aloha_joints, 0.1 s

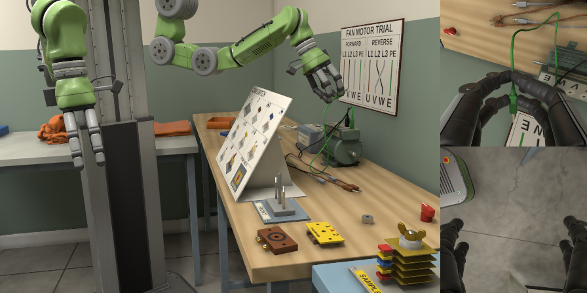R joints 10 -2 70 45 131 139 130, 547 -258 199, 9 6 -99, 98 -20 8, 126, tips 18 -74 147, 18 74 147, -18 74 147, -18 -74 147. L joints 29 -18 82 53 33 -107 -14, 528 460 245, 42 25 -87, -88 36 -32, 0, tips 19 1 146, 18 -7 147, -18 -10 145, -18 10 145. Torso joints 821. Base. Camera 1280 -418 381, -82 52 -24, 54 84 -4
[0.514, -0.310, 1.425, 0.930, 0.583, -1.872, -0.242, 0.00, 0.019, 0.001, 0.146, 0.018, -0.007, 0.147, -0.018, -0.010, 0.145, -0.018, 0.010, 0.145, 0.167, -0.031, 1.219, 0.782, 2.282, 2.434, 2.262, 1.00, 0.018, -0.074, 0.147, 0.018, 0.074, 0.147, -0.018, 0.074, 0.147, -0.018, -0.074, 0.147, 0.821, 0.000, 0.000, 0.000]

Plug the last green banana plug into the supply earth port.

[0.514, -0.312, 1.426, 0.931, 0.584, -1.874, -0.241, 0.00, 0.019, -0.035, 0.116, 0.018, 0.045, 0.098, -0.018, 0.037, 0.104, -0.018, -0.038, 0.104, 0.166, -0.034, 1.221, 0.782, 2.280, 2.436, 2.260, 1.00, 0.018, -0.074, 0.147, 0.018, 0.074, 0.147, -0.018, 0.074, 0.147, -0.018, -0.074, 0.147, 0.821, 0.001, 0.000, 0.001]
